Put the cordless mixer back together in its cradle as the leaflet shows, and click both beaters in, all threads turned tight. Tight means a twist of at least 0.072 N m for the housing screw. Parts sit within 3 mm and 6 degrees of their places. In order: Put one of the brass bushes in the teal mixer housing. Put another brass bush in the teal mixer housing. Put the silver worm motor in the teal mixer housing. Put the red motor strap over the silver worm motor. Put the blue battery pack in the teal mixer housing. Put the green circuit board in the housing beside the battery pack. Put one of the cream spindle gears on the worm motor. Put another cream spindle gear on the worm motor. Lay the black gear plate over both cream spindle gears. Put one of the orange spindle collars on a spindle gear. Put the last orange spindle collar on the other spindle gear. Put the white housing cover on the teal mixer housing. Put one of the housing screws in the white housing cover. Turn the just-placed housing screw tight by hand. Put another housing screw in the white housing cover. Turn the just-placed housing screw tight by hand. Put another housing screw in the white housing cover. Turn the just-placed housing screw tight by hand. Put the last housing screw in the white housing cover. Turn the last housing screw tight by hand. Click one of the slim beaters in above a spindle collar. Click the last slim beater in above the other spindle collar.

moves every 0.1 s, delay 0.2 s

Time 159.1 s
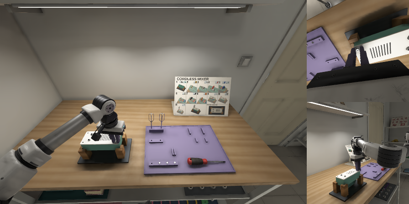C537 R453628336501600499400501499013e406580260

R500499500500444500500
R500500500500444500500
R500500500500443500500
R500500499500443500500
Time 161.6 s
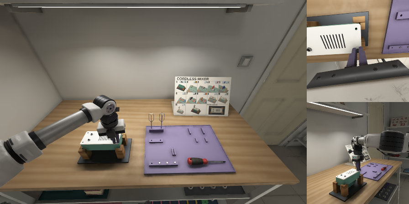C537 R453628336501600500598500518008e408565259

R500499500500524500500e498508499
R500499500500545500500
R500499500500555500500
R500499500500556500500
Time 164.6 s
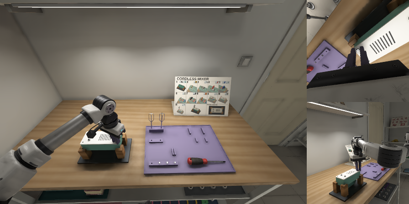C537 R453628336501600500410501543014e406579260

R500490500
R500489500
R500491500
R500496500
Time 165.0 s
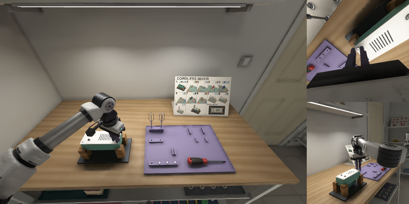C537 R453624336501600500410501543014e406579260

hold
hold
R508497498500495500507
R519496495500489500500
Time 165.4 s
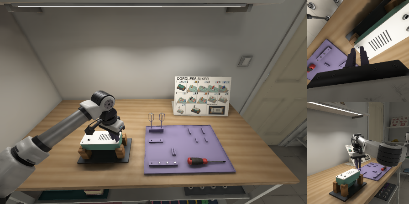C537 R453623336501600499410501543014e406578261

R529501493500480500500
R535509491500472500500
R536513491500468500500
R533513491500466500500
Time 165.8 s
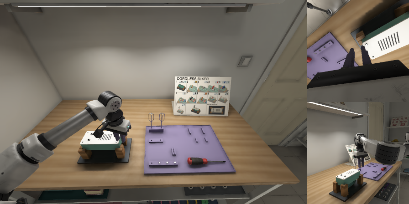C537 R462623334501600500403501523021e407576263

R531513492500466500500
R530514492500466500500
R530514493500466499500
R529513493500465499500e507503520
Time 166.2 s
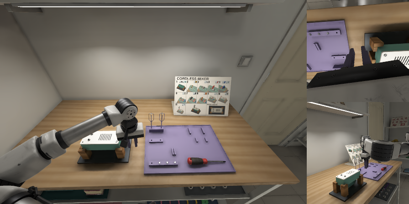C537 R478629330500600500405500469021e409574272

R529513492500465500500e509504523
R530515492500466500500
R531516493500466499500
R532517492500466499500
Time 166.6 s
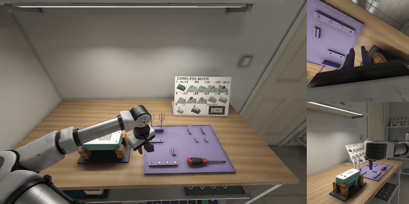C537 R489634327500600499428499431021e412575279

R532519492501467500500
R530521492500470500500e517512529
R523520494500478499500
R515517496500486499500
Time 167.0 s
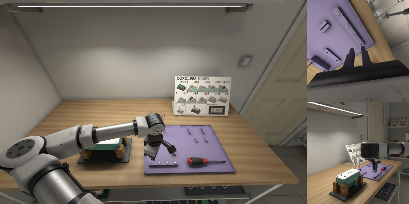C537 R502642324500600500468500405021e417577290

R507511498
R502504499500498500500
R500500500
hold
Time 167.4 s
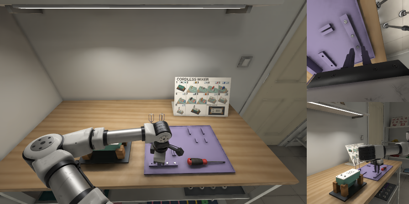C537 R507649322500600499485499401021e421583297

hold
hold
R499507500
R499514501
R500514501
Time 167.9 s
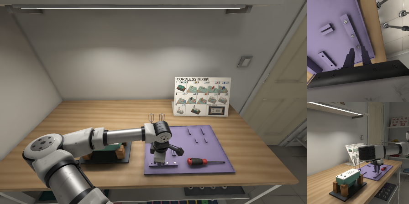C537 R507649322500600499485500401021e421583297

R500510500
R500505499
R500502500
hold
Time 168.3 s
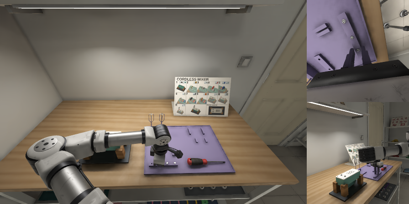C537 R507654322500600499485499401021e421585297

hold
R500500500500500500479
hold
hold
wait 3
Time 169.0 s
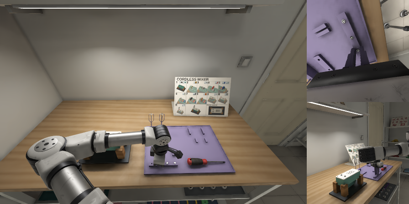C537 R507655322500600499485499401009e421585297

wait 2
R499491500
R495481499500498500500
R480475496500492500500
R464473493500485500500
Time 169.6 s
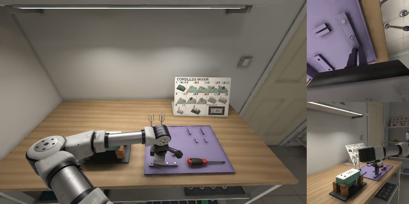C537 R507653322500600499485500401008e421585297

R450474491500478500500e470488441
R443477490500473500500
R440480491499469500500
R440480494499467501500
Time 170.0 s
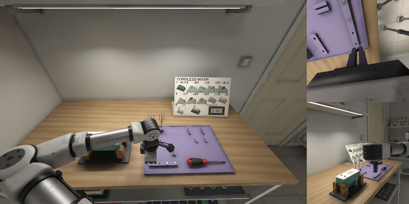C537 R494642320501600500506500400008e412578281

R441481500499466501500
R442481507500466500500
R444482514500466500500
R446482520500465501500
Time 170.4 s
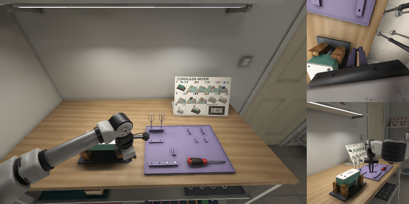C537 R469633318501600499551499414008e406573253

R448483525500465501500e501492496
R448483530500466500500
R449485534500467500500
R451486536501468501500
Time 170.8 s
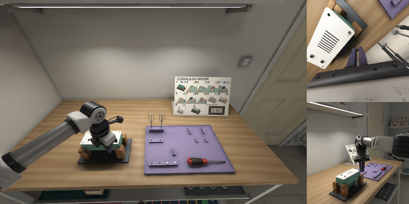C537 R445625325501600499587499450008e406569245

R451490537501470501500
R453494537501473500500
R462503531500480500500
R473510522500486501500
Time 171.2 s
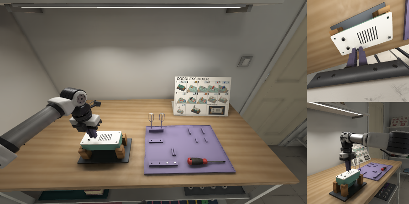C537 R424620340501600500600499495008e407565252

R485514513501492501500
R494513506501496501500
R499508502
hold
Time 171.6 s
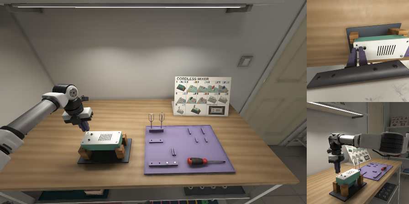C537 R411622349501600500598499518008e407567259

hold
hold
R500502500499500500500
R500503500
R500504500499500500500
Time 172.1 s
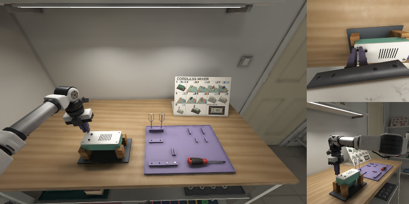C537 R411624350501600500598499519008e407568260

R500504500
R500504500
R500503500
R500503500
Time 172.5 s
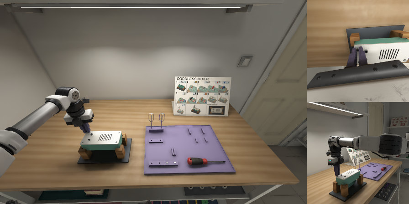C537 R411626350501600499598499519008e407568261

R500503500
R500503500
hold
hold
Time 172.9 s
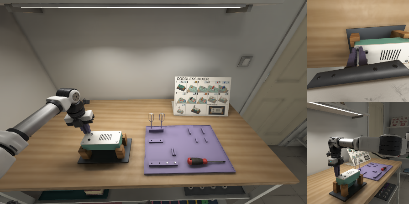C537 R411627350501600499598500519008e407569261

R500501501500523500500
R500501501500546500500
R500501501500556500500
R500501501500557500500
R500501501500558499500
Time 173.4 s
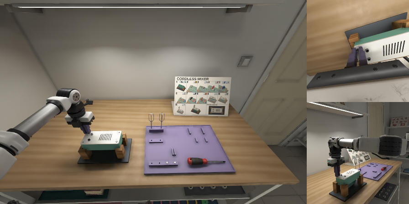C537 R411627350500600498599499488008e407569261

R500500500500558499500
R500500500500557499500
R500500500500557499500
R500500500500557499500
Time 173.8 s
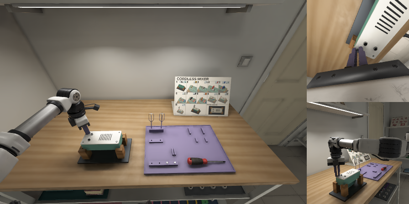C537 R411627350500600499549499413008e407571261

R500500500500557500500
R500500500500556500500
R500500500500556499500
R500500500500556499500e500506501
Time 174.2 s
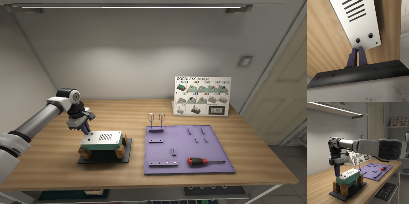C537 R411627350500600499478499402008e407573261

R500500500500557500500
R500500500500557500500
R500499500500553500500
R500499500500533500500
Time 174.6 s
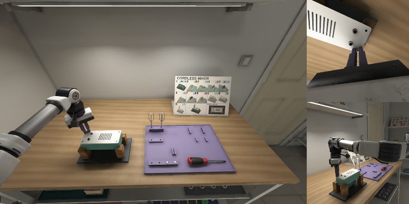C537 R411626350500600499414500450008e407573261

R500499500500513500500
hold
hold
R500499500500500500510
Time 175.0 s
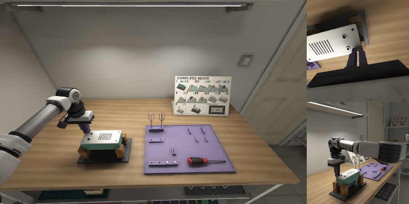C537 R411626350500600499400500498008e407574261

R500499500500500500506
hold
hold
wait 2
R500501500500496500500
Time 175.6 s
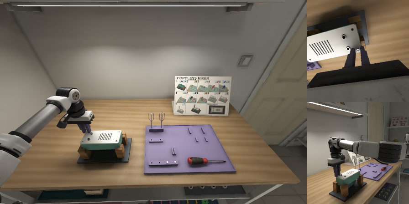C537 R411626350500600499400500498014e407574261

R500501500500475500500
R500500500500452500500
R500500500500441500500
R500500500500439500500
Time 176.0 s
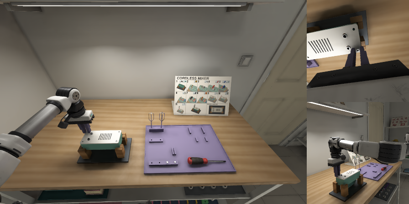C537 R411626350500600499401500484014e407574261

R500500500501439500500
R500500500500439501500
R500500500500438500500
R500500500500438500500
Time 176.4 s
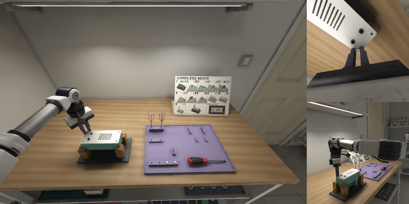C537 R411626350500600499449500414014e407572260

R500500500500439500500
R500499500500439500500e500499499
R500500500500439500500
R500500500500438501500
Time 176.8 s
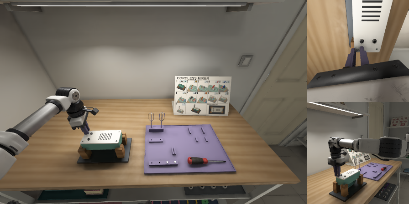C537 R411626350500600499536499407014e407569261

R500500500500438501500
R501500500501439500500
R500500500501439500500
R500500500500439500500
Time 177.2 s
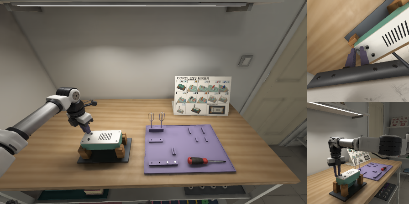C537 R411626350500600499595500470014e407568261

R500500500500439500500
R500500500500438500500
R500500500500438500500
R500500501500439500500
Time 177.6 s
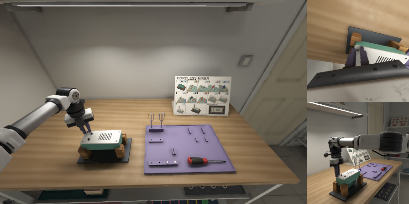C537 R411626350500600499577500564014e408563260

R500500500500439500500
R500500500500439500500
R500499500500439500500e502492501
R500499500500439500500
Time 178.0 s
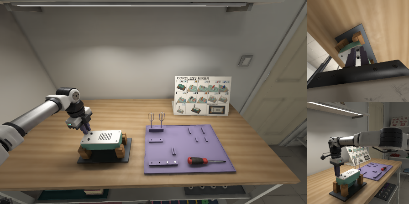C537 R411626350500600499508500600014e409560260

R500500500500438500500
R500500500500442500500
R500500501500464500500
R500500500500486500500
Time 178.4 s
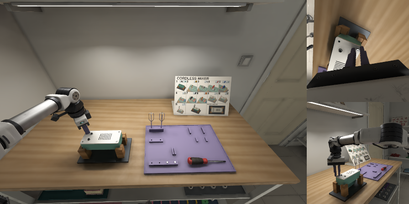C537 R411626350500600500420501560014e410555261

hold
hold
R500500500500501500486
R500500499
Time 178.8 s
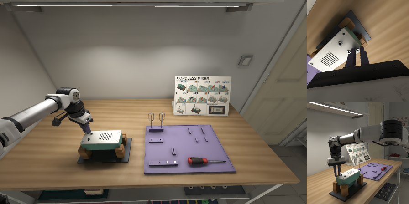C537 R411626350500600500409500541014e411554261

hold
R500500499500504500500
R500500500500525500500
R500500500500547500500
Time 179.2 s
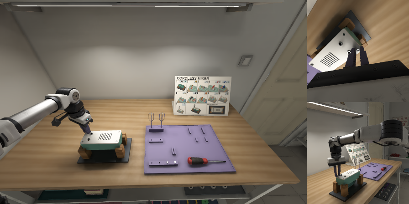C537 R411626350500600500409500542009e411554261

R500500500500558500500
R500500500500561500500
R500500500500561500500
R500500500500561500500
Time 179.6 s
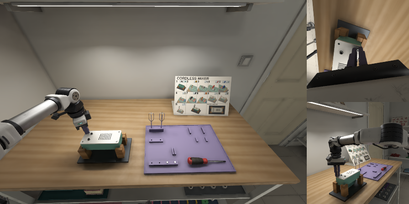C537 R411626350500600500466501594007e409558260

R500500500500561500500
R500500500500561500500
R500500500500561500500e497514498
R500500500500561500500
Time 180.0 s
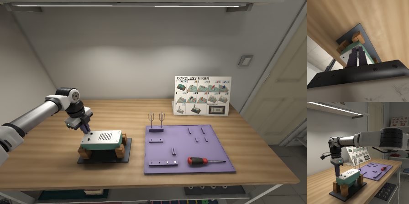C537 R411626350500600499542500591007e408561260

R500500500500561500500
R500500500500561500500
R500500500500561500500
R500500500500561500500
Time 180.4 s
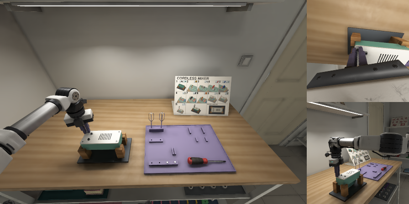C537 R411626350500600500597500524007e408566260

R500500500500561500500
R500500500500561500500
R500500500500561500500
R500500500500561500500
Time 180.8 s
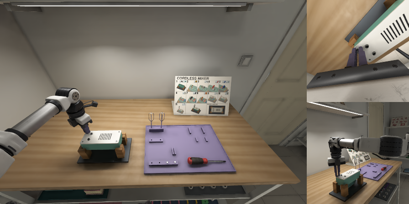C537 R411626350500600500580500440007e407568260

R500500500500561500500
R500500500500561500500
R500500500500561500500
R500500500500561500500
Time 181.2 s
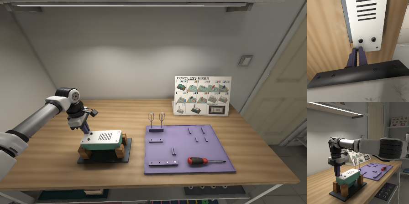C537 R411626350500600500492500400007e407571260

R500500500500561500500
R500500500500561500500
R500500500500561500500
R500500500500557500500
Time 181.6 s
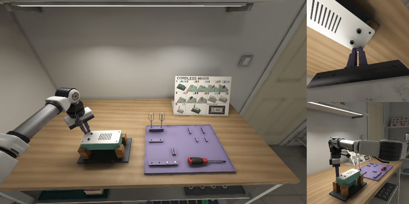C537 R411626350500600500424500435007e407572260

R500500500500536500500
R500500500500514500500
hold
hold
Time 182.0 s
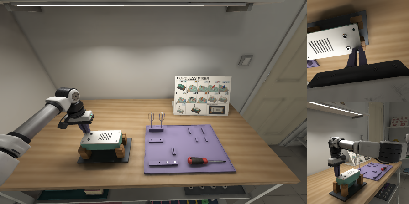C537 R411626350500600500400500494007e407574260

R500500500500500500510
R500500500500500500506
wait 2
R500501500500495500500
R500500500500475500500
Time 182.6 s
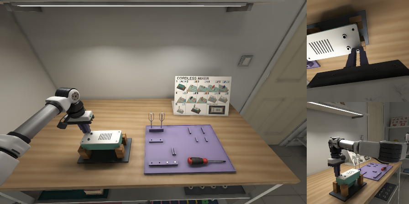C537 R411626350500600500400500495013e407574260

R500500500500453500500e500500500
R500500500500441500500
R500500500500439500500
R500500500500438500500
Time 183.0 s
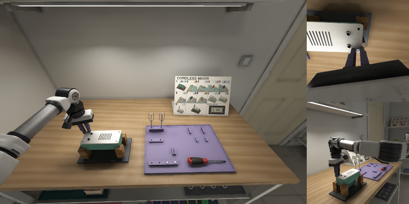C537 R411626350500600500408500461013e407573260

R500500500500438500500
R500500500500439500500
R500500500500439500500
R500500500500439500500
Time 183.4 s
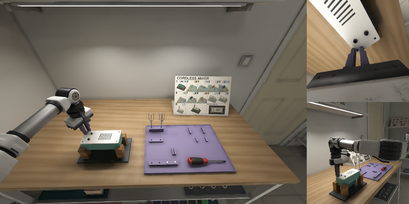C537 R411626350500600500473500404013e407572260

R500500500500439500500
R500500500500438500500e500499498
R500500500500438500500
R500500500500439500500
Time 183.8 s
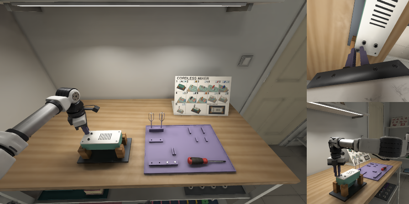C537 R411626350500600499558499419013e407569260

R500500500500439500500
R500500500501438500500
R500500500501438500500
R500500500500439500500
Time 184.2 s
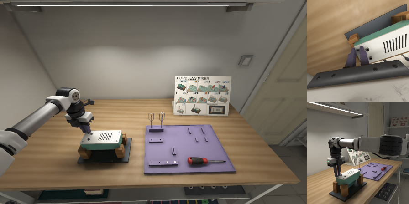C537 R411626350500600499600500506013e407567260

R500500500500439500500
R500499500500439500500
R500500500500439500500
R500500500500439500500
